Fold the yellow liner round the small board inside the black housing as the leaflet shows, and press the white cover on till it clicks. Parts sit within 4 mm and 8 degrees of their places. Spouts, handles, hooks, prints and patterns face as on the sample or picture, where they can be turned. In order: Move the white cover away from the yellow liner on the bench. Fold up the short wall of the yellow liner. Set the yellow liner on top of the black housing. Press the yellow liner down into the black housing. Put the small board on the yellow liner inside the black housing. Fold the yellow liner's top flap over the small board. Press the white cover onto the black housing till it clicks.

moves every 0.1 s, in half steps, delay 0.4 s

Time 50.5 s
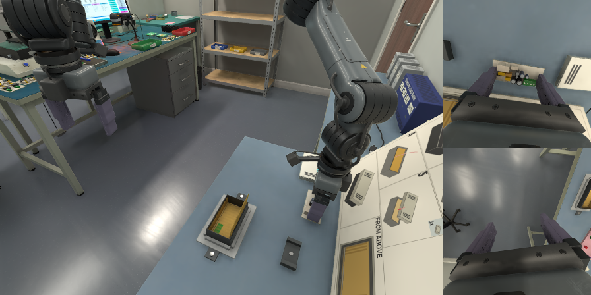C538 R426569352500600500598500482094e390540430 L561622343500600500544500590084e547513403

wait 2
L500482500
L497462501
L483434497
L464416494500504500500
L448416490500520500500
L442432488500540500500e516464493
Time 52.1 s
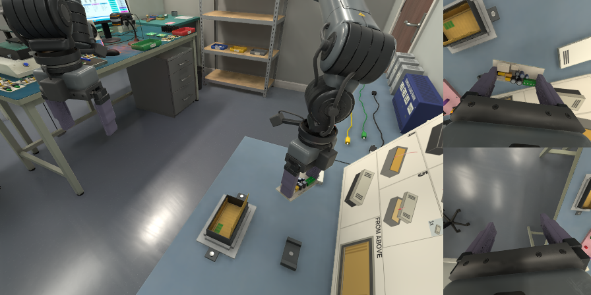C538 R426569352500600500598500482094e390540430 L543600340500600500585500553080e556502406

L459500491500572500500
L457500493500572500500
L459500491498572499500
L459500491498572499500
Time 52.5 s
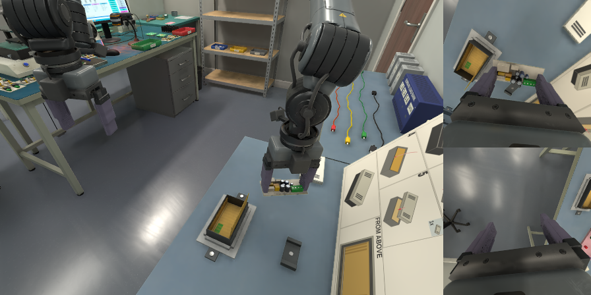C538 R426569352500600500598500482094e389540430 L533600338500600500600500501080e553501402

L459500491500574500500
L459500491500574500500e478490478
L459500491500572500500
L459498491500572500500
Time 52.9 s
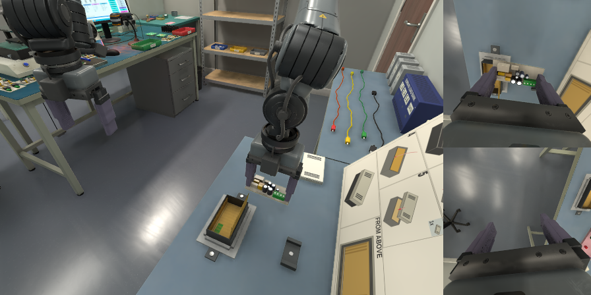C538 R426569352500600500598500482094e389540430 L524600336500600500585500448080e549501398

L457500493500572500500
L459500491500574500500
L459500491500574500500
L460500492500570500500
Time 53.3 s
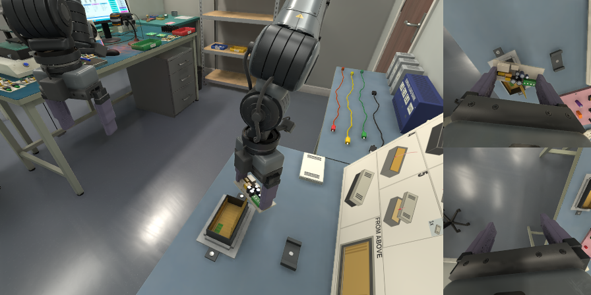C538 R426569352500600500598500482094e390540430 L515600334500600500545500411080e545500394

L468500495500558500500
L475500494500544500500
L488498497500524500500
hold
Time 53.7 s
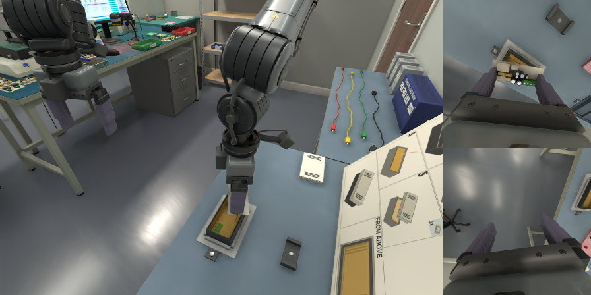C538 R426569352500600500598500482094e390540430 L506600333500600500490500401080e539499390

L500500500
L500502500
hold
hold
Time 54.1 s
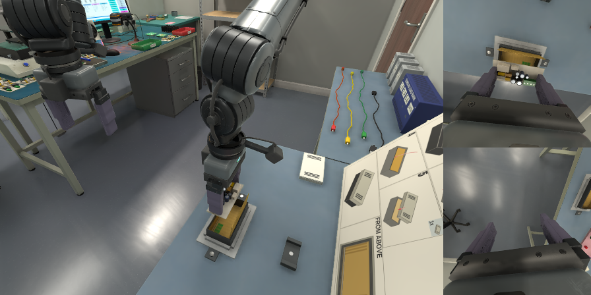C538 R426569352500600500598500482094e390540430 L500599332500600500458500409080e535498387

hold
hold
L503514499
L504532498
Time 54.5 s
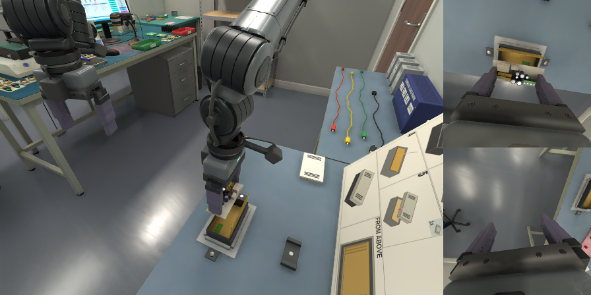C538 R426569352500600500598500482094e390540430 L500600332500600500458500409080e535498387

L505548496498498499500
L508554495
L507546497
L504534498
L503528499
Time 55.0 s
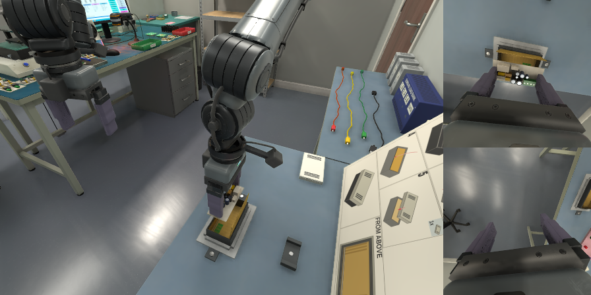C538 R426569352500600500598500482094e390540430 L501603331500600501458501409080e534500387

L500524500
L498522499
L500522500
L500522500
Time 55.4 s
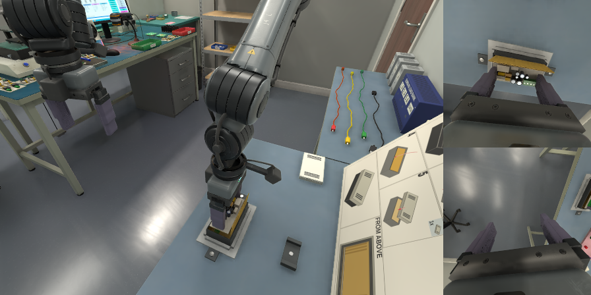C538 R426569352500600500598500482094e390540430 L502613331500600500458500409080e530505387

L500518500
L501510498
hold
hold
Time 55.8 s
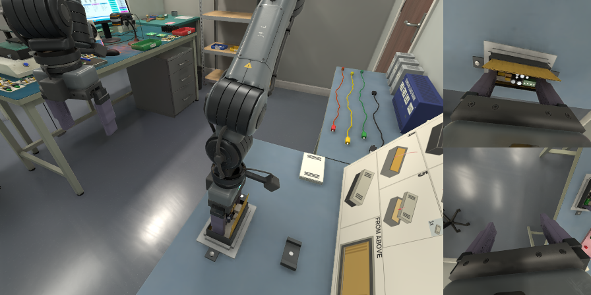C538 R426569352500600500598500482094e390540430 L502618331500600500458500409080e527508387

L500500500500500500500
hold
hold
hold
L500500500500500500510
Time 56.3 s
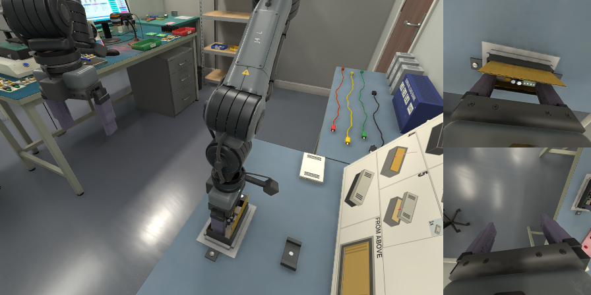C538 R426569352500600500598500482094e390540430 L502620331500600501458501409080e525509386

L500500500500500500504
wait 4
L500490500
L500476500
L501460498
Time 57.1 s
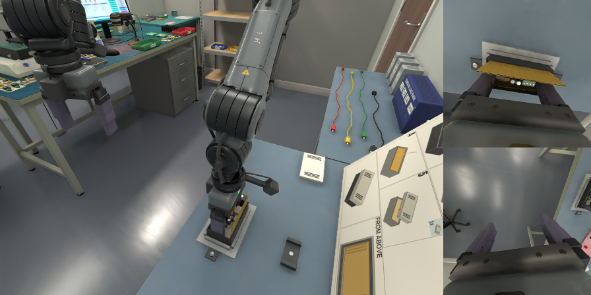C538 R426569352500600500598500482094e390540430 L502620331500600501458501409084e525509386

L503446499
L502432501499502502500
L507428497
L526452488
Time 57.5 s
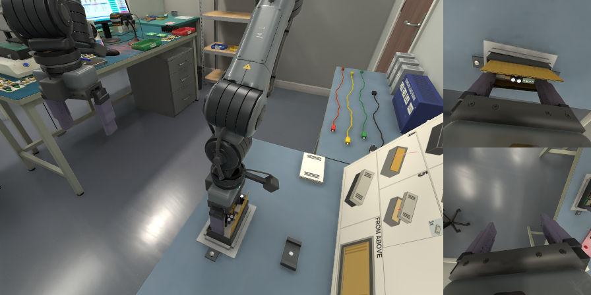C538 R426569352500600500598500482094e390540430 L502617331500600500458501409084e526508387

L540484480
L541504483
L531510488
L516514493
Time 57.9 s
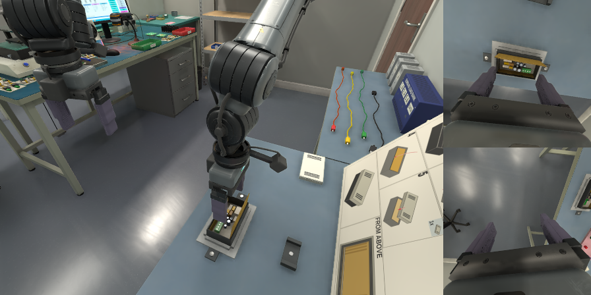C538 R426569352500600500598500482094e390540430 L503603330500600499458499409084e534501387

L504514498
L493510503
L487506506
L484506507
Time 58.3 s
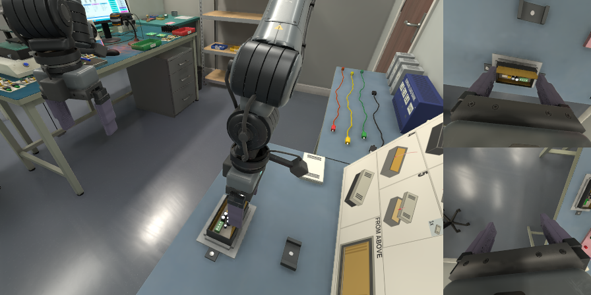C538 R426569352500600500598500482094e390540430 L511603327500600500458500409084e535500387

L480506509
L479508511
L479510511
L477514512
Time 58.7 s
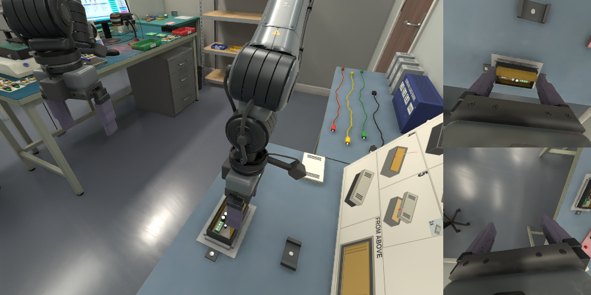C538 R426569352500600500598500482094e390540430 L510605327500600500458500409085e534501387

L477520512
L480524509
L486526508
L489528507
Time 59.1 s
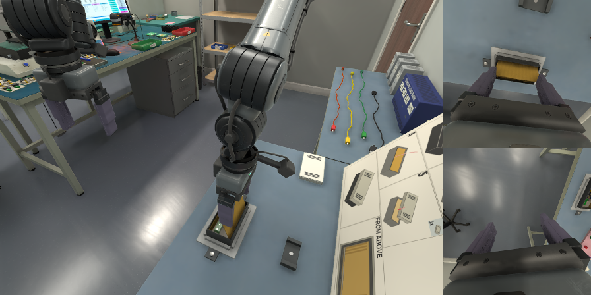C538 R426569352500600500598500482094e390540430 L505605329500600500458500409085e533501387

L491530504
L496530502
L502526501
L503516499
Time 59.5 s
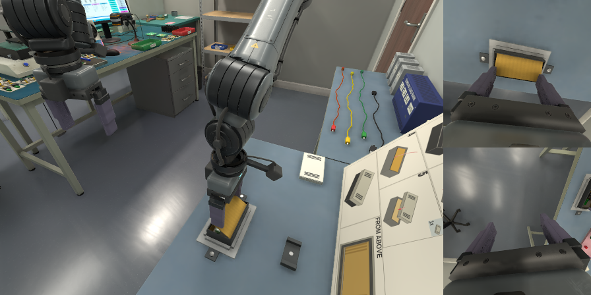C538 R426569352500600500598500482094e390540430 L501610331500600500458500409084e531504387

hold
hold
L500488500
L500470500
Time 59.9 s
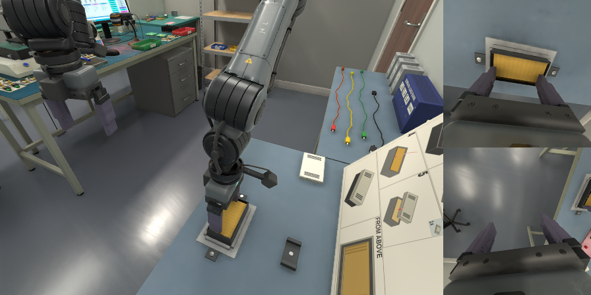C538 R426569352500600500598500482094e390540430 L500616331500600500458500409084e528507387

L503444499500502500500
L509428505500508500500
L537440524500528500500e561456518
L567468548500548500500
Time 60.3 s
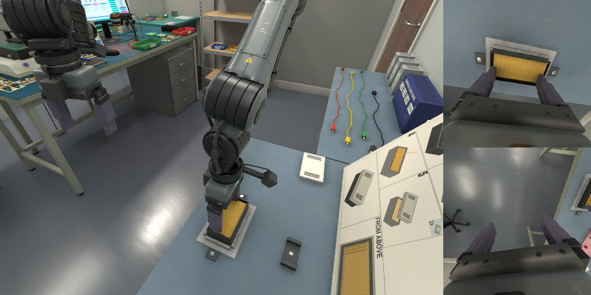C538 R426569352500600500598500482094e390540430 L500614331500600500458500409084e529507387

L585492561500562500500
L589506565500568500500
L589510565502568501500
L589512565502568501500
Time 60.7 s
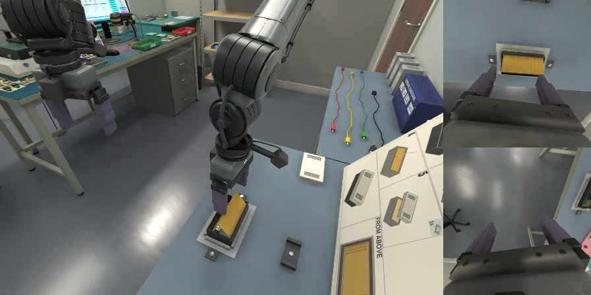C538 R426569352500600500598500482094e390539430 L506602335500600500445500417084e538499389

L592510565500568500500
L592510565500568500500
L592510565500568500500
L590510564500568500500
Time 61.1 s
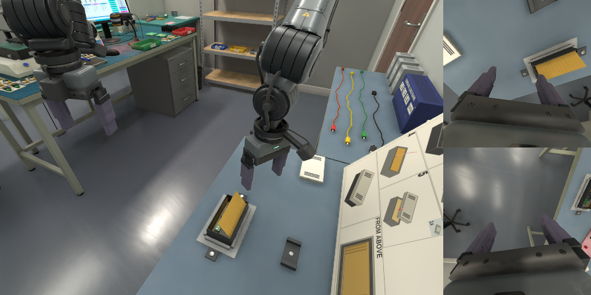C538 R426569352500600500598500482094e390539430 L526602349500600500411500454084e555493401

L590514564500564500500
L585518561500554500500
L577526554500534500500
L565534547500516500500
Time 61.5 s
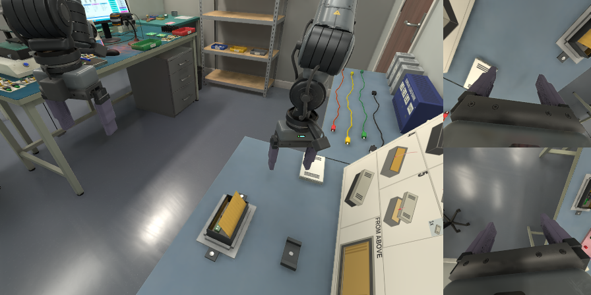C538 R426569352500600500598500482094e390539430 L546605363500600500400500504084e566488414

L548530533
L530520520500502500500
L515510509
hold
